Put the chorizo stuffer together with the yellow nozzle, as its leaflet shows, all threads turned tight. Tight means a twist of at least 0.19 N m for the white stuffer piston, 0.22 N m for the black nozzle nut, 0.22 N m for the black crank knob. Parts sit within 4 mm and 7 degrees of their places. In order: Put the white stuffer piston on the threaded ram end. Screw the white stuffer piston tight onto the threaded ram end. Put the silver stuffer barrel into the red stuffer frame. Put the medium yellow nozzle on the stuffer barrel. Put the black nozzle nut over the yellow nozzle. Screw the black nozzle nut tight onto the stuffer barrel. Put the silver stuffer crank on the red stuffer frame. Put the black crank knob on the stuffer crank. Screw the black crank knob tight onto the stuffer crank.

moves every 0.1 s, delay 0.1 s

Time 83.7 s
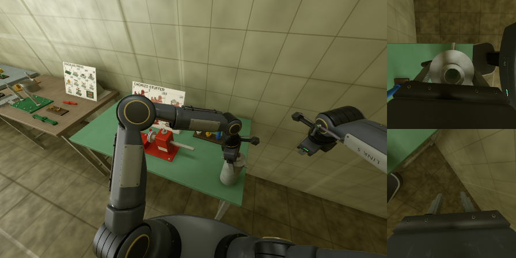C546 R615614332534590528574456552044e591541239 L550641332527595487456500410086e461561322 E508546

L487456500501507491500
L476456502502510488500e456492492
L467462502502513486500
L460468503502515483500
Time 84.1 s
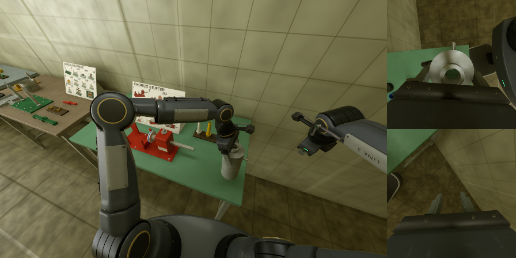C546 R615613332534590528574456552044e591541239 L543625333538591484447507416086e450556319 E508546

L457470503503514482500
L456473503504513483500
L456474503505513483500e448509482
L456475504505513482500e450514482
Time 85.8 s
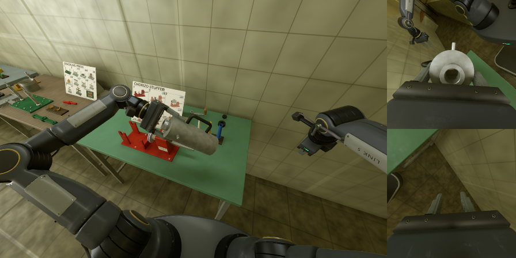C546 R615613332534590528574456552044e592541239 L487594338585544470448578465086e387580295 E508546

B502508497
L499498499 B505516493
B508525489
B510532486
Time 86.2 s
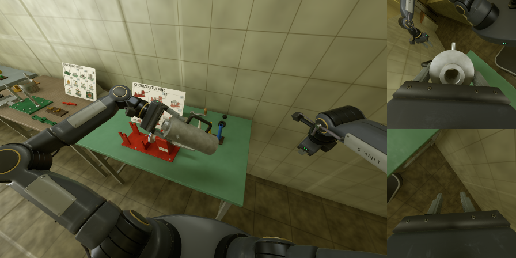C546 R615613332534590529574456552044e591541240 L486594338585544470448578465086e386580296 E508546

L498498499500500498500 B512539483
B514545480
B516552477
B518557475
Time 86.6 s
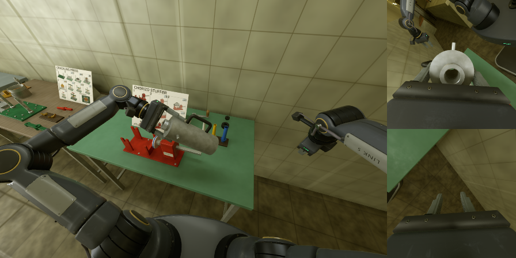C546 R615613332534590529574456552044e591541239 L487594338585543470448578465086e387581296 E508546

B519562473
B520564472
B521566471
B521567470
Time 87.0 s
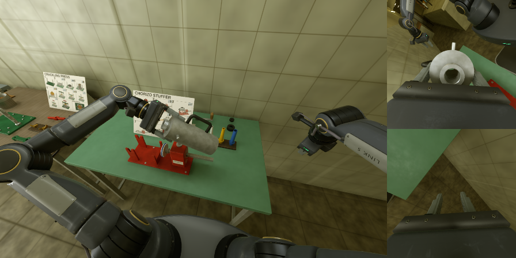C546 R615613332534590528573456552044e592541239 L487594338585543470448578465086e387581296 E508546

B521567470
B521565471
B520563473
B519561474
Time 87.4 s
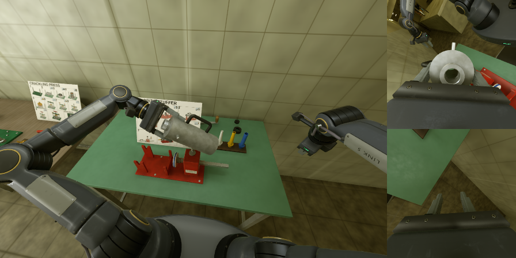C546 R615613332534590528573456552044e592541239 L487594338585543470448578465086e388581295 E508546

B517555476
B516551477
B514544481
B512537484
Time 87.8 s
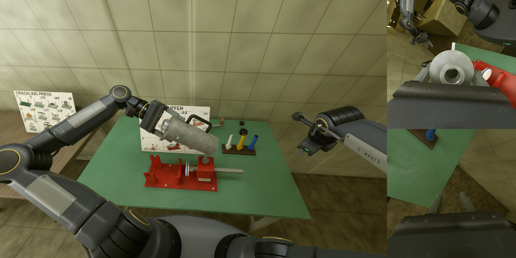C546 R615613332534590528573456552044e592541239 L487594338585543470448578465086e388581295 E508546

B509530487
B506522490
B504513494
hold
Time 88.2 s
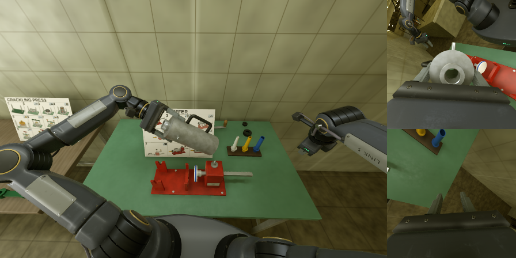C546 R615613332534590528573456552044e592541239 L487594338585543470448578465086e388580295 E508546

hold
hold
hold
hold
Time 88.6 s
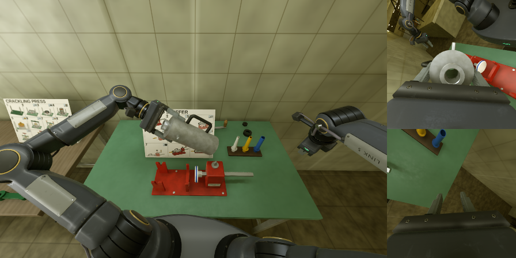C546 R615613332534590528574456551044e592541239 L487594338585543470448578465086e387580295 E508546

hold
hold
L492505495504502492500
L482513492507504485500
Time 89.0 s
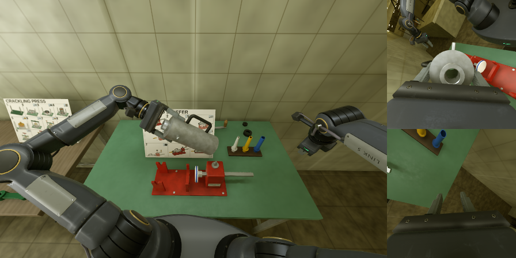C546 R615613332534590528574456552044e592541239 L487594338585543470448578465086e387581295 E508546

L473522489508505482500
L470530487509505482500
L471536486510504483500e479560478
L473539487509503484500e485559478
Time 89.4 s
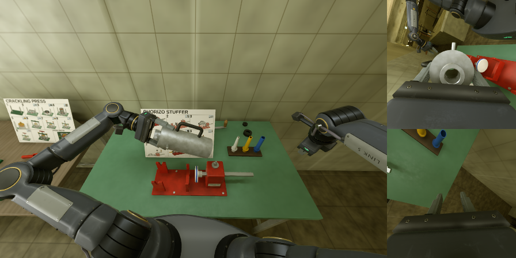C546 R615613332534590528574456552044e592541239 L477604334591526469466591478086e377600289 E508546

L474542488508502485500e490559476
L476543488507501486500e495555475
L480544489506501487500e499550477
L483543491506501489500e503545481
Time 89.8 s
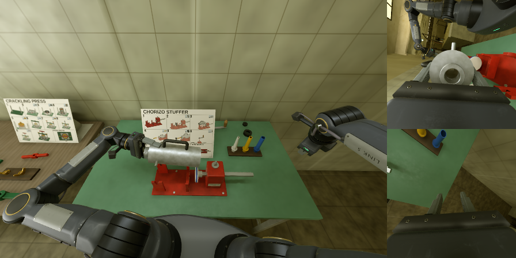C546 R615613332534590528574456552044e592541239 L465623329594510468486599491086e373624279 E508546

L487539493505500492500e506538486
L491535494503500493500e507533488
L496527496502500495500e506523493
L499519498502500497500e504515496
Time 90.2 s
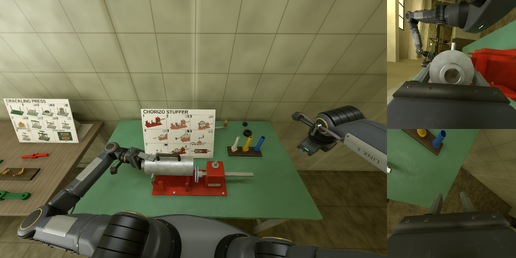C546 R615613332534590528573456552044e592541239 L459640326595501468499600498086e375641272 E508546

L500510499501500498500e503510498
L500503498
L500499498
hold
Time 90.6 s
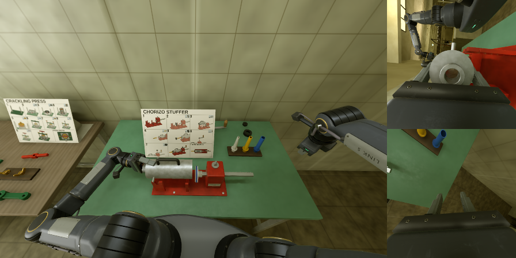C546 R615613332534590528573456552044e592541239 L459647326595500468500600500086e376645271 E508546

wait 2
L501498499
L502498499
hold
L502498499
hold
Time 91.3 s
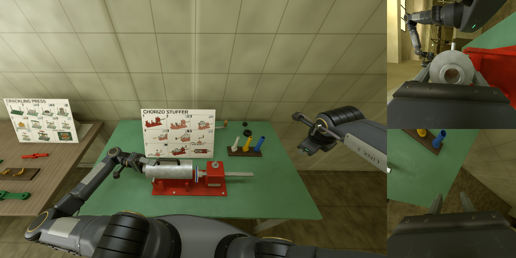C546 R615613332534590528573456552044e592541239 L459647326595500468500600500086e376645271 E508546

hold
L502502499500500498500
L503505499
L504506499500500498500
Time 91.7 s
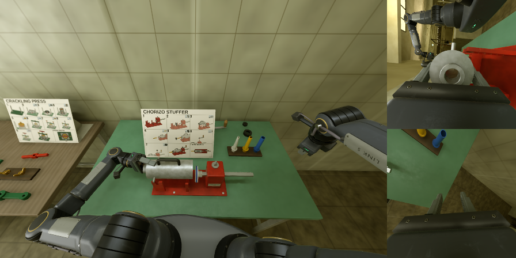C546 R615613332534590528573456552044e592541239 L459647326595499468501600500086e376646271 E508546

L503506499
L502506499
L501507499
L501507499
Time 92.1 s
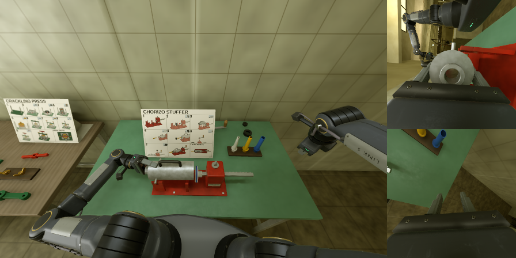C546 R615613332534590528574456552044e592541239 L461651326595499468501600500086e377648272 E508546

L500506499
L500503499
hold
hold
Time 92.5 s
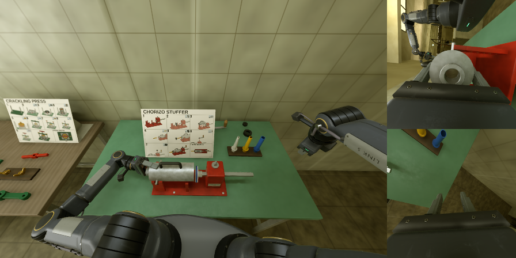C546 R615613332534590528573456552044e592541239 L461654326595499468501600500086e377649271 E508546

hold
L501501499
L500505499
L500506499e503508498
L500505499e503508498
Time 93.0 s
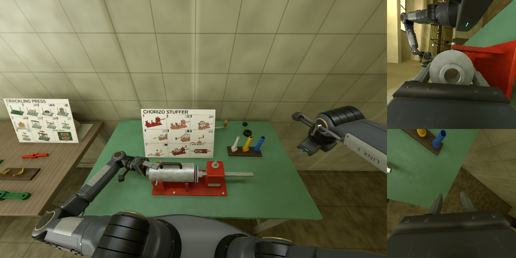C546 R615613332534590528574456552044e592541239 L461656326595499468501600500086e378650272 E508546

L501503499e502505499
L501501499e501503499
L500500499e501502499
L500500499e501502499
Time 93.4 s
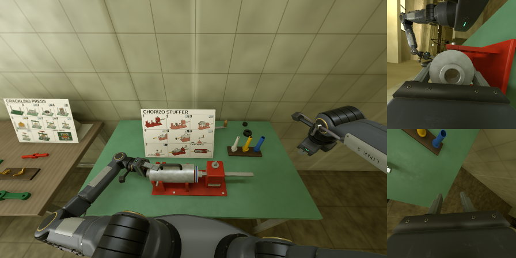C546 R615613332534590528574456552044e592541239 L461658326595499468501600500086e378651271 E508546

Le501502500
L501499499
hold
hold
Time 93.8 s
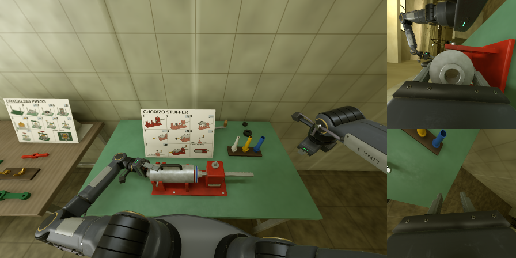C546 R615613332534590528573456552044e592541239 L461659326595499468501600500086e378652271 E508546

hold
L500499499500500500520
hold
hold
hold
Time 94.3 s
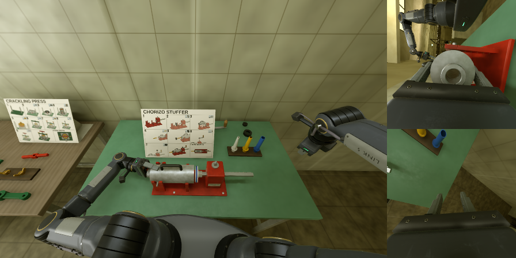C546 R615613332534590528574456552044e592541239 L461659326595499468500600500103e378651271 E508546

hold
hold
L493500501
L479500506
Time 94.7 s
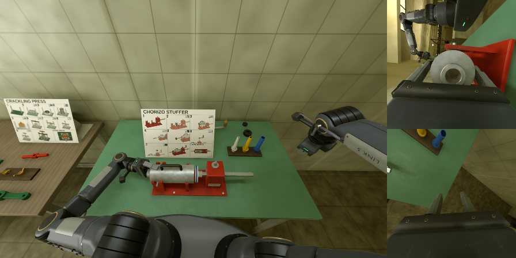C546 R615613332534590528574456552044e592541239 L460659326595499468501600500106e378651271 E508546

L465499511e498495503
L455498515e498493506
L462486516502499501500
L482466515506499502500
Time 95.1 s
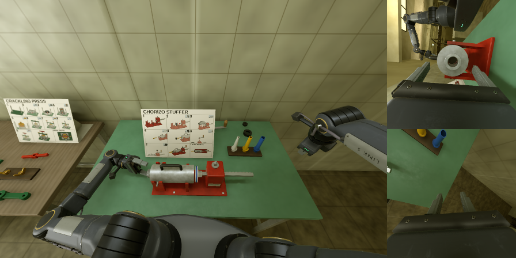C546 R615613332534590528573456552044e592541239 L445658332595499468501600500106e378649273 E508546

L502453516509498504500
L515452519510498505500e496475517
L523454523512498505500
L529459526513497506500
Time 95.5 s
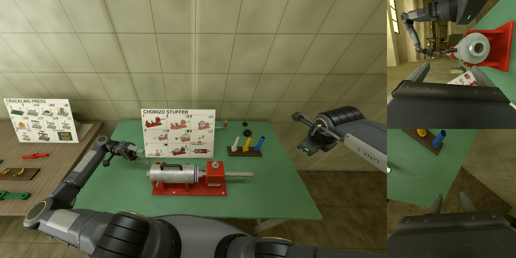C546 R615613332534590528574456552044e592541239 L446639340595509471495599513106e375638278 E508546

L533464528514497507500
L537468528514498507500
L541472528515498508500e512476535
L545476527516498509500e516476537
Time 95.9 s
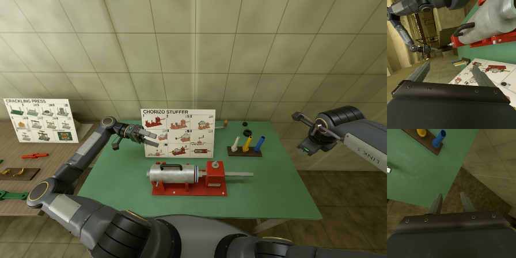C546 R615613332534590528573456552044e592541239 L461624352594524477484593533106e377626291 E508546

L548481525516499509500
L549486523515499509500
L550490521515500509500
L553493520516501509500e528474533
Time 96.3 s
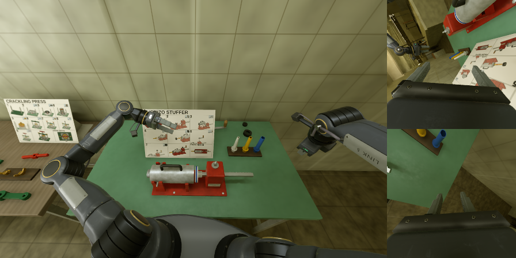C546 R615614332534590528573456552044e592541239 L481617363590541486472580553106e384615307 E508546

L555497518516501510500e532476533
L555500515515501510500e535477531
L556503512514501510500e538476529
L554508510513502510500e540478526
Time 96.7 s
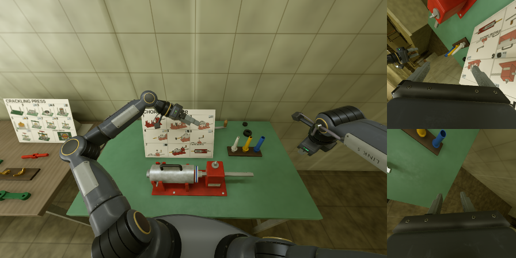C546 R615613332534590528574456551044e591541239 L505616370583556494463561570106e398603321 E508546

L555510509513502511500e545478525
L555512507513502511500e548481523
L554514504512503510500
L555516502511504510500
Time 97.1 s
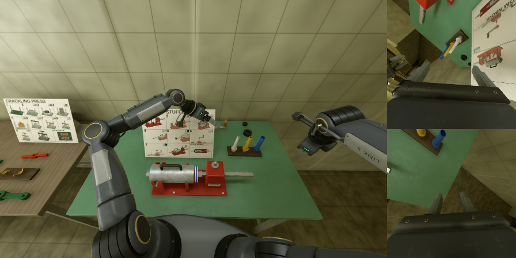C546 R615613332534590528574456551044e591541239 L528620374573568503458541581106e416594332 E508546

L554518501511503511500
L553520499511503511500e557492512
L552522498510504510500
L549524497509504510500
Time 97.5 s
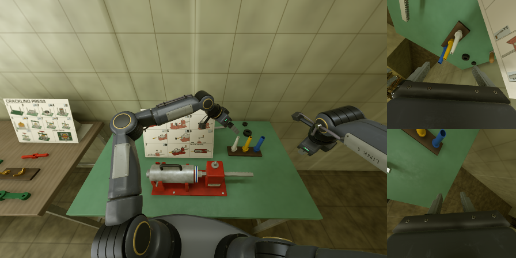C546 R615613332534590528574456552044e591541239 L552627374562578510459522588106e440589338 E508546

L545524496509503510500
L538523495508503509500
L529521496506503507500e539507498
L521518498505502506500e531509498
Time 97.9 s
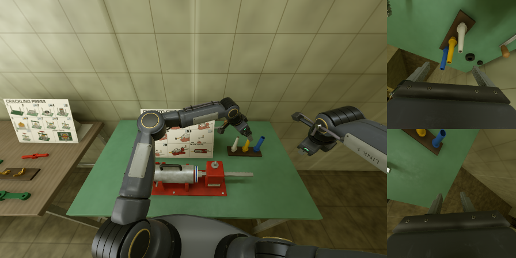C546 R615613332534590528574456552044e591541239 L570637373552584516462506592106e463588339 E508546

L512512500503501504500
L505505499
L500501499501500501500
L499500499
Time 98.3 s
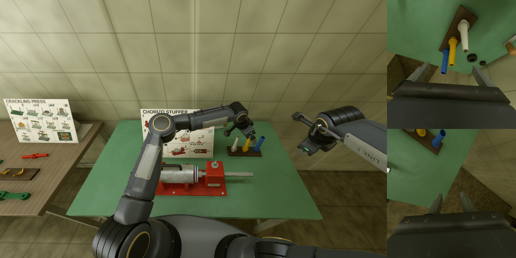C546 R615613332534590528574456552044e591541239 L575641373548586518463501593106e472591338 E508546

hold
L499500499
L499500499
hold
hold
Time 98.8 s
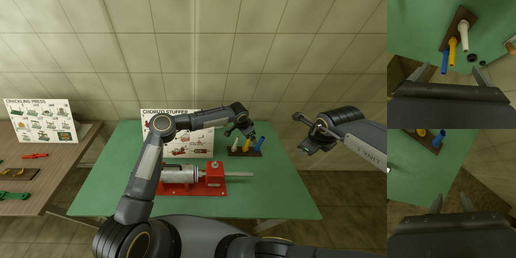C546 R615613332534590528574456552044e591541239 L575641372548586519463500593106e472591338 E508546

hold
hold
L497499499
hold
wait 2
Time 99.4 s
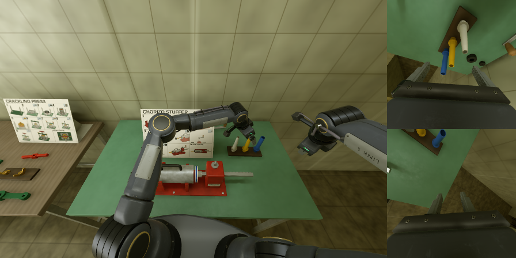C546 R615613332534590528574456552044e591541239 L575641373548586519463500593106e472591338 E508546

L499499499500501500460
L499499499500501500460
L499499500500500500460
hold
L499500499500500500460
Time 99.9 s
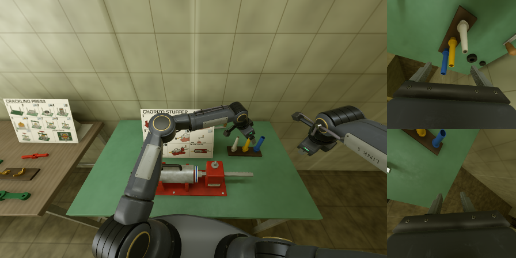C546 R615613332534590528574456552044e591541239 L575641373548586518464500593091e472591338 E508546

L498500499500500500467
L498499499
hold
L500500499
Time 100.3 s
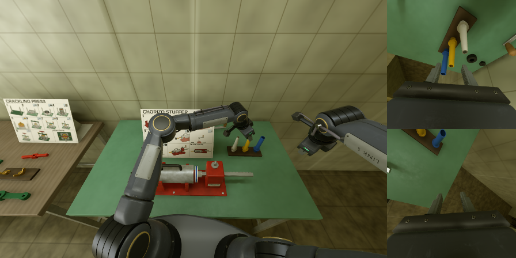C546 R615613332534590528574456552044e591541239 L575641373548586518464500593050e472591338 E508546

L503506501
L507514503
L511520504
L512523505
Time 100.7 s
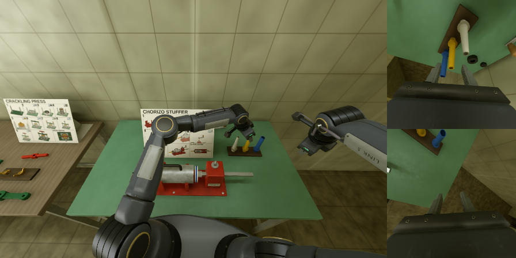C546 R615613332534590528574456552044e591541239 L577646374548586518464500593050e474593338 E508546

L511522504
L509519503
L507514503
L505509502
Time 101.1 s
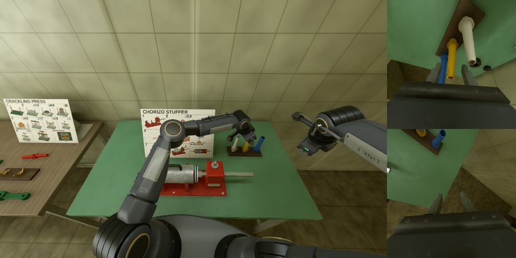C546 R615613332534590528574456552044e591541239 L582655376548586518464500593050e480599338 E508546

L502505500
L500502500
L500501500
hold
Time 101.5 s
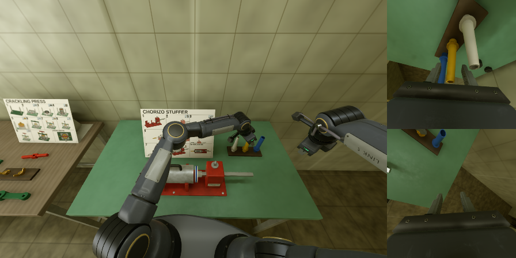C546 R615613332534590528574456552044e591541239 L584658376548586518464500593050e482601337 E508546

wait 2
L499499499500500500460
L499499499500500500460
L499499499500500500460
hold
L499499499500500500464
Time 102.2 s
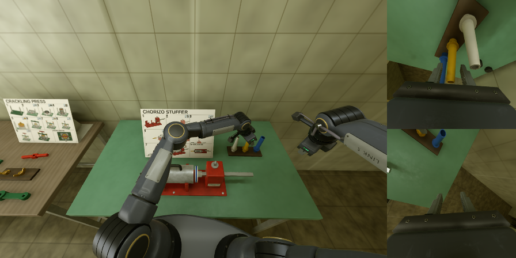C546 R615613332534590528574456552044e591541239 L584658376547586518464500593036e483601337 E508546

hold
hold
hold
L498491499
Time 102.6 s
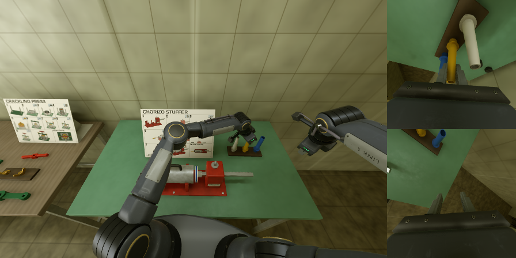C546 R615613332534590528574456552044e591541239 L584658376547586518464500593019e483601337 E508546

L498477499e499494499
L499462499499499499500
L498450498497495497500
L494445495492489495500
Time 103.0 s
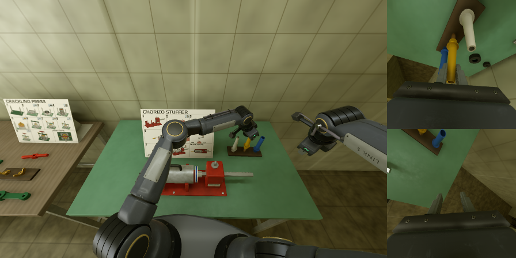C546 R615613332534590528574456552044e591541239 L584647376548586518462502593019e482598337 E508546

L487444491487483493500
L477448487483478491500e471478501
L467453483480475489500e456478503
L459462482478475489500
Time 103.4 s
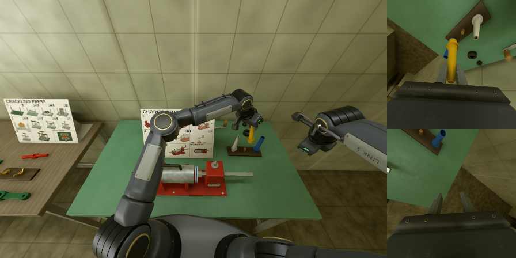C546 R615613332534590528574456552044e590541239 L577624372553583515440525576019e475586335 E508546

L454470481477476490500
L450477481477477491500
L447482481478478492500e440488490
L444487482479479493500e439491486
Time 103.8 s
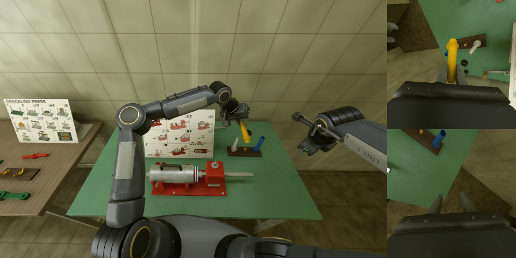C546 R615614332534590528574456552044e591541239 L557612365561579509425554538019e451577334 E508546

L443490483479481493500e440493481
L445494483479482494500e443495478
L443497483479483494500e444497474
L444500484481484495500e447500471
